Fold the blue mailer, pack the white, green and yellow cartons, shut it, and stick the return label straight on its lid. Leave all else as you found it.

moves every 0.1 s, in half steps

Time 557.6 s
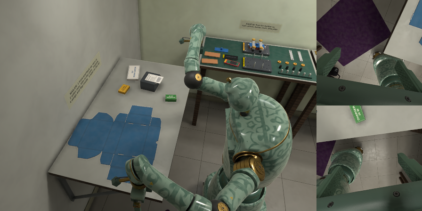C546 R556717547500600500515500599110e546694482 L485733349500600500515500599110e548701320

R502500499 L502498499
R502496499 L502494499
R503486501e504490500 L503486501e505486502
R504476500e509478500 L503476501e506474504
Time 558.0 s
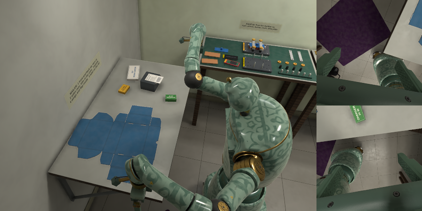C546 R556715547500600500515500599110e546693482 L485731349500600500515500599110e548700320

R506466499501500502500e511470499 L504464500501500502500e509462505
R506458499e515462500 L506456499e510454507
R503450501e518456501 L504450498e507450510
R500444500e521450501 L500444500e506446513
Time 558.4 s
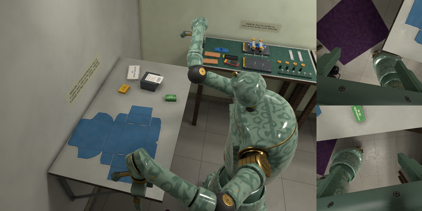C546 R556706547499600500515500599110e550685482 L486721348499600501515500599110e550691321

R502446499e518450501 L501444502e506446513
R504450498e518454501 L504448500e507448510
R502454499e516456501 L502454499e507452510
R500458500e513460500 L500460500e506456508
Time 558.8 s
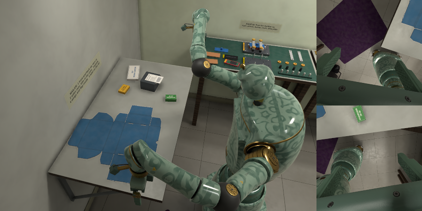C546 R557695546500600500515500599110e553675481 L486711348499600501515500599110e551680324

R500458500e513460500 L500458500e504456509
R500456500e513458500 L500454500e505454511
R503454501e514456502 L502452499e505454511
R501456502e512458503 L502458499e504456509
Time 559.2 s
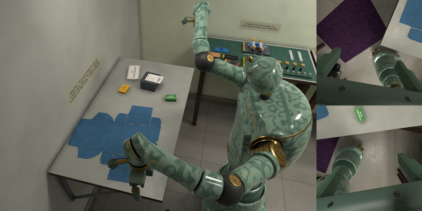C546 R557686547499600500515500599110e556666482 L486702348499600501515500599110e552670326

R500456500e512458501 L500456500e504456509
R499454498e513456500 L500452500e503454512
R502456499e512458501 L500456500e503458512
R500458500e510460502 L500458500e502458510
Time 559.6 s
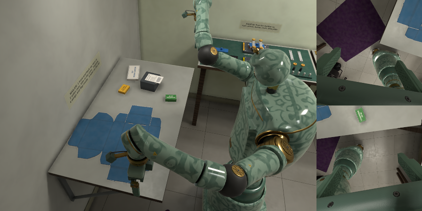C546 R557677547499600500515500599110e559657482 L486693348499600501515500599110e553661329

R500458500e510458502 L500456500e504456509
R500454500e512454501 L501454502e503456512
R500458500e510458502 L503458501e502460510
R500462500e508464503 L502462499e502464508
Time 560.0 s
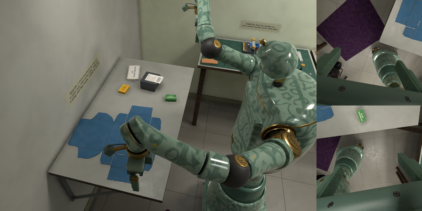C546 R556669547499600500515500599110e561648482 L486685349499600501515500599110e553652331

R500464500e508466503 L500464500e500466509
R500464500e507466501 L498466501e500468509
R500470500e505468502 L500470500e499470507
R500474500e503474501 L500474500e500472504
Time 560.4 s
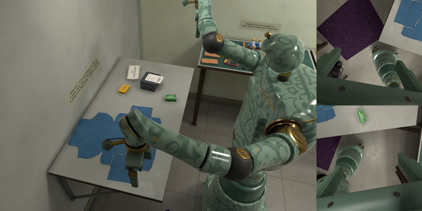C546 R556662547499600500515500599110e562642482 L485677349499600501515500599110e553646333

R500486500e501484502 L500486500e499482503
Re498494501 L500496500499500498500e498494501
hold
hold
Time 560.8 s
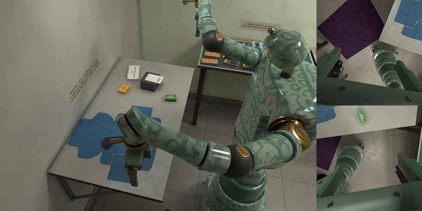C546 R556661547499600500515500599110e562640482 L485676349500600500515500599110e553643333

hold
hold
hold
B502500500
B504500499
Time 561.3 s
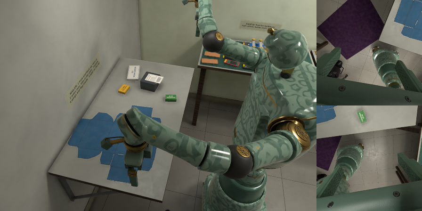C546 R556661547499600500515500599110e562640482 L485676349500600500515500599110e553643333

R500498500499500498500 B506500499
B508500499
B511500499
B513500498
